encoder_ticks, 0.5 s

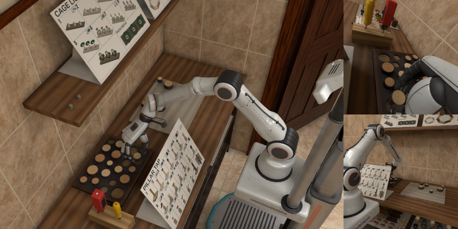R joints -2 43 87 41 54 -105, 691 181 69, -13 12 -98, 54 84 4, 35, tips 21 37 176, 34 93 178, 9 94 178, -14 60 80, -31 59 73. Torso joints 536. Base. Camera 87 1050 1523, 29 -61 -74, -90 -44 1
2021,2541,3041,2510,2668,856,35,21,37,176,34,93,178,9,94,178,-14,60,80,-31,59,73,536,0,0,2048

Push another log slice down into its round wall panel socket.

2025,2542,3041,2512,2669,852,20,22,50,174,33,86,177,9,88,176,-14,60,79,-31,59,73,536,0,0,2048
